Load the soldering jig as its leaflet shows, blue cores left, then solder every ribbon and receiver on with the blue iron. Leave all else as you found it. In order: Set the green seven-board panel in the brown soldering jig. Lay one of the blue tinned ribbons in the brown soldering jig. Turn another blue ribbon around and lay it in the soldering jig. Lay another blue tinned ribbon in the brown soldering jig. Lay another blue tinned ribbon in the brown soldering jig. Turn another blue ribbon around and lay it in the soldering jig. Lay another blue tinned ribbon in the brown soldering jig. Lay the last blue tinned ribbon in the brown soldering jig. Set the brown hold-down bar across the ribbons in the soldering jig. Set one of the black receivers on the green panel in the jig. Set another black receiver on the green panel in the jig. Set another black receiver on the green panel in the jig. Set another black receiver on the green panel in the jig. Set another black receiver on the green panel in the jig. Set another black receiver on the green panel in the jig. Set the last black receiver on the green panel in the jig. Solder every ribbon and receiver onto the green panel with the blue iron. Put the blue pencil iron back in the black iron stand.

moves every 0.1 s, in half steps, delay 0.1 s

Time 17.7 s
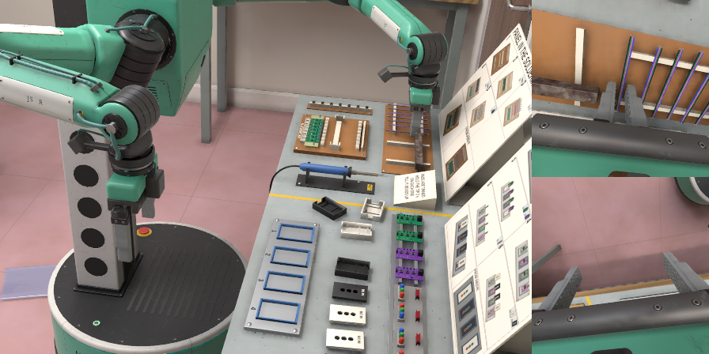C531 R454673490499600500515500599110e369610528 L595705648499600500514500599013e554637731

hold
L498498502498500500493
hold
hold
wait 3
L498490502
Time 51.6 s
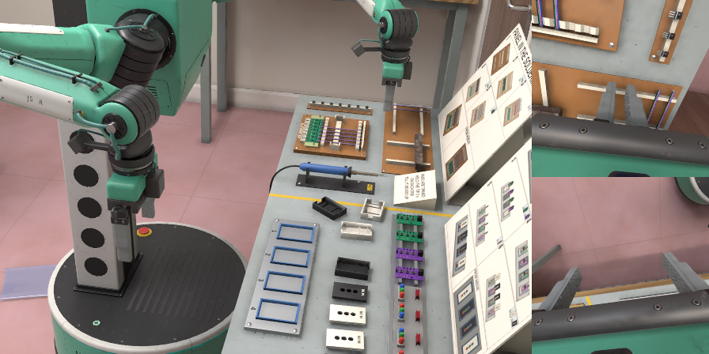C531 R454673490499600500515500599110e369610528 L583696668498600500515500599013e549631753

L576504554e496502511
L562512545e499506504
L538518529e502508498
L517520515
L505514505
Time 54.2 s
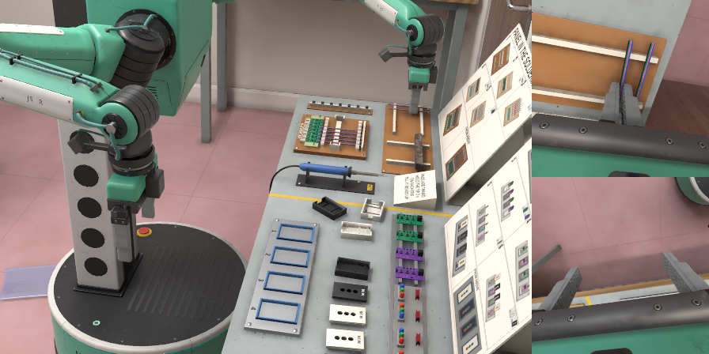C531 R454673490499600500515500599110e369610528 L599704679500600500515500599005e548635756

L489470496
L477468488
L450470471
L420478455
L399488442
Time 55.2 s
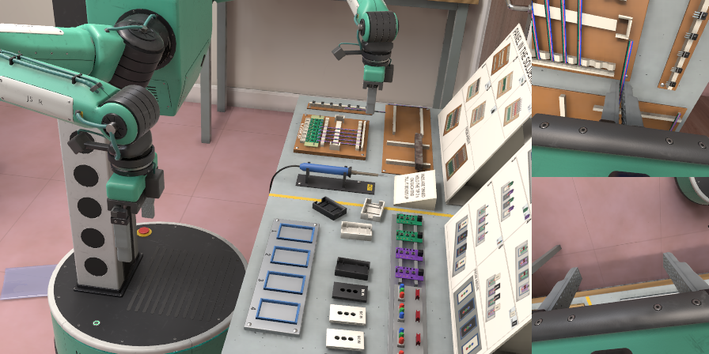C531 R454673490499600500515500599110e369610528 L563697658500600500515500599005e551629748

L448514472
L475518487
L489516496
L496510501
hold
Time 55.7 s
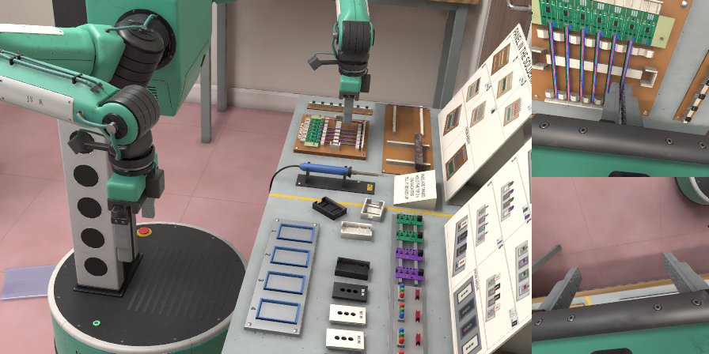C531 R454673490499600500515500599110e369610528 L554700652500600500515500599005e552631744

hold
hold
L498506500
L498512500
L500512502
L500508502
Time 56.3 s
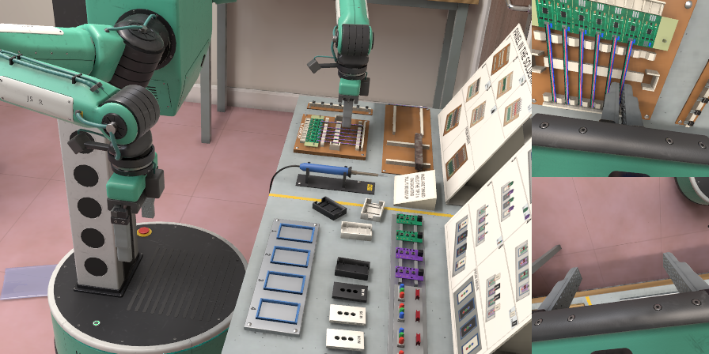C531 R454673490499600500515500599110e369610528 L554702652500600500515500599005e552632744

hold
hold
hold
L498498502500500502504
hold
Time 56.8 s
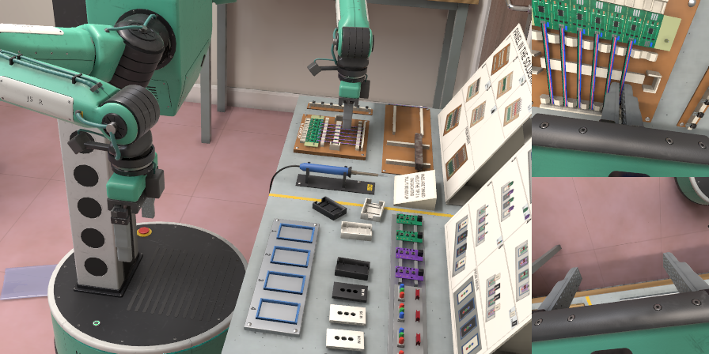C531 R454673490499600500515500599110e369610528 L554703652499600500515500599006e552633744

hold
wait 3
L498490502
L498480502
L505472507
L517470513498500498506
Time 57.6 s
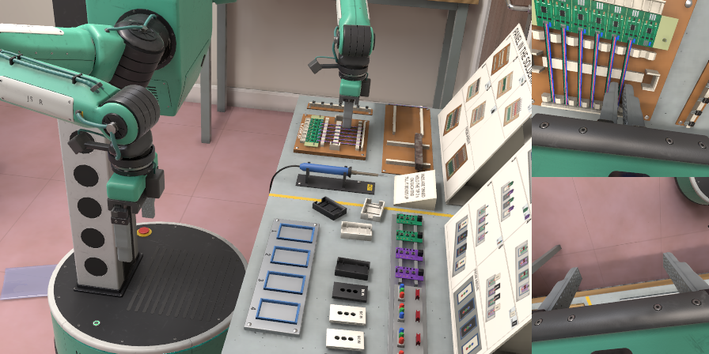C531 R454673490499600500515500599110e369610528 L554701652499600501515500599007e552632744

L541474531
L565484549500500500500
L581492562e487494539
L588498566
L591498568
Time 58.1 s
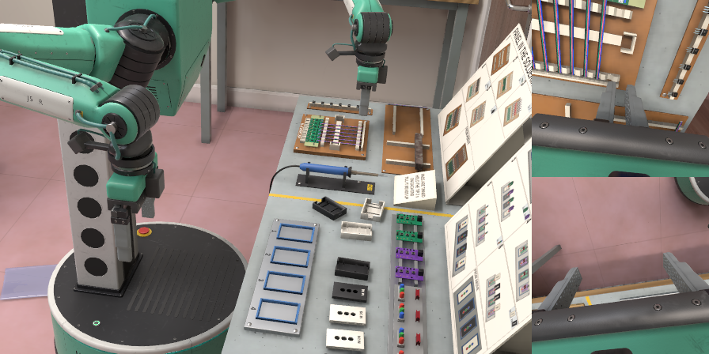C531 R454673490499600500515500599110e369610528 L569696663499600500515500599013e549629754

L591500568
L593498567
L588500564
L579504558
L562510547
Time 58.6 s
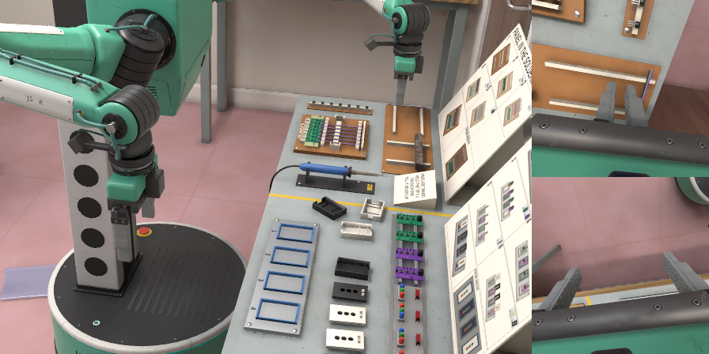C531 R454673490499600500515500599110e369610528 L591697678498600500515501599013e547631759

L538516529
L519518515
L505516505
L500508502
L498504502
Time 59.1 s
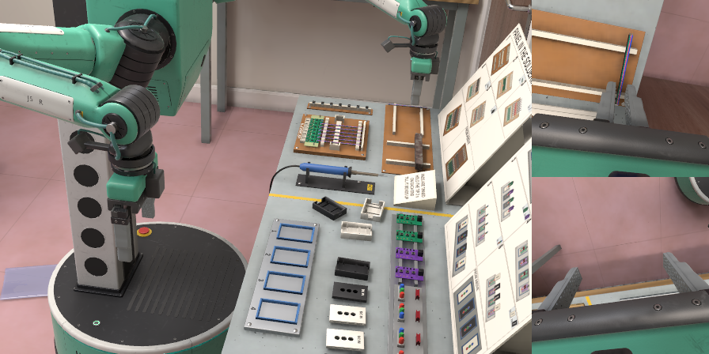C531 R454673490499600500515500599110e369610528 L601701685499600500515501599013e547634759

hold
hold
hold
L498506500
L498512500500500498500
L498514502
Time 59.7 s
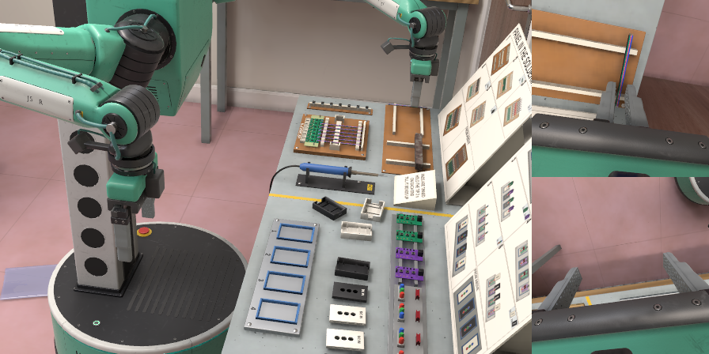C531 R454673490499600500515500599110e369610528 L601702685499600500515500599013e547635759

L498508502
L498504502
hold
L498500500500500500493
hold
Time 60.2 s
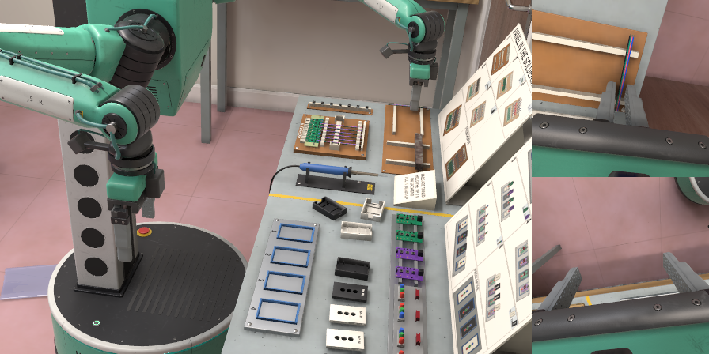C531 R454673490499600500515500599110e369610528 L601704685500600500515500599013e547636760

hold
L498498502
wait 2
L498490502
L498480500
L491470496e500478498
L477468488e500476498
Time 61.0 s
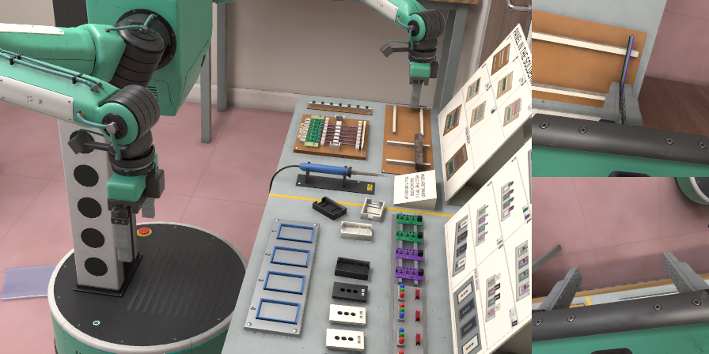C531 R454673490499600500515500599110e369610528 L601703685500600500515500599005e547635760

L449470469
L419478453
L398488438
L387494430
L384498429
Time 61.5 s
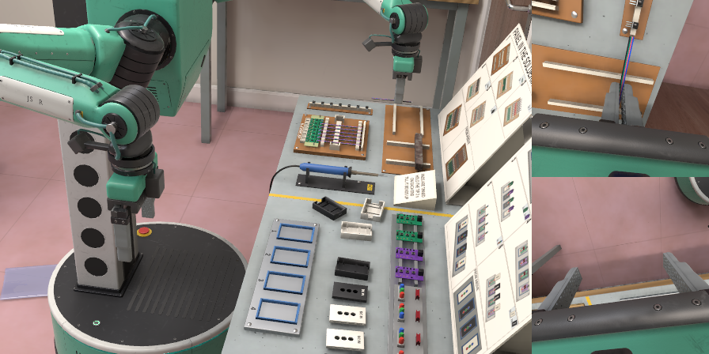C531 R454673490499600500515500599110e369610528 L583697673500600500515500599005e547630758

L389500432
L403504442
L422508454e513498461
L447514470
L473516485
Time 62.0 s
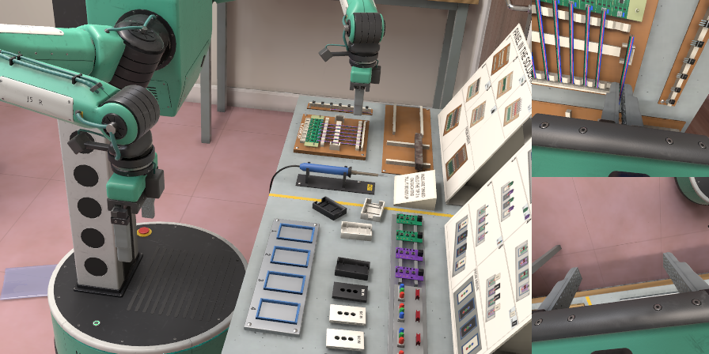C531 R454673490499600500515500599110e369610528 L558698658500600501515499599005e550629749

L489516496
L498510500
hold
hold
L498498502
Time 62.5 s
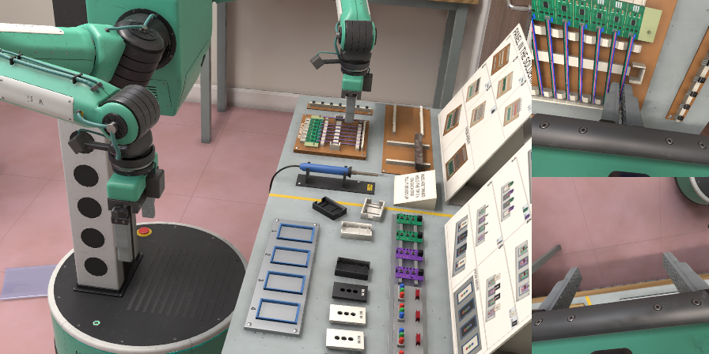C531 R454673490499600500515500599110e369610528 L556701657500600500515500599005e551631748

hold
L498500502
L498504502
L498510500
L498510500
L498506502
L498502502
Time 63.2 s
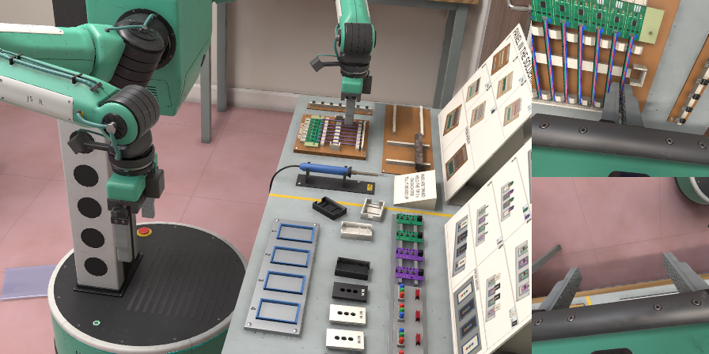C531 R454673490499600500515500599110e369610528 L556703656500600500515500599005e551632748

L498500502500500502500
hold
hold
L498500500500500498504
hold
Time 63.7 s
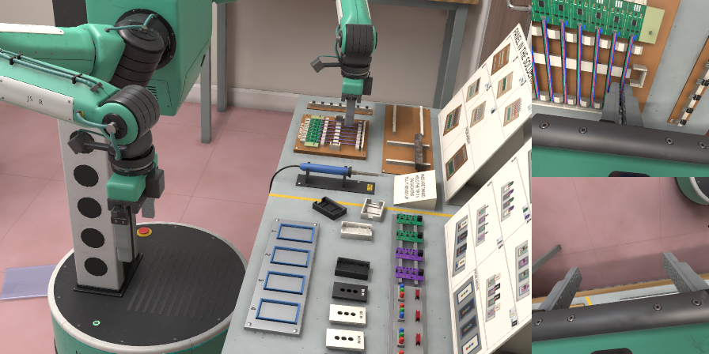C531 R454673490499600500515500599110e369610528 L556703656499600501515500599006e551632748

L498498502
hold
L498498502
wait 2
L498490502
L498480500
L504472497500494500500
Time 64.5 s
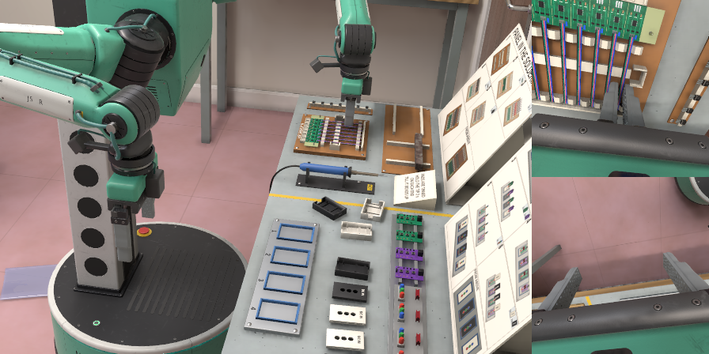C531 R454673490499600500515500599110e369610528 L556702656500600500515500599008e551631748

L512468489500484500522
L533472471498460500500
L550480455498438500500
L564490443500420500500e514494434
L569496438500414500500e513494422
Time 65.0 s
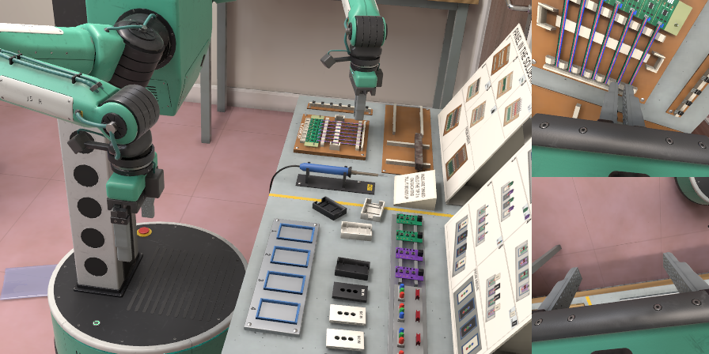C531 R454673490499600500515500599110e369610528 L562696651499600500488500599008e552629742

L573498435500410498500
L573498435500410498500
L571498437500410500500
L569498438500412500500
L563498445500422498500
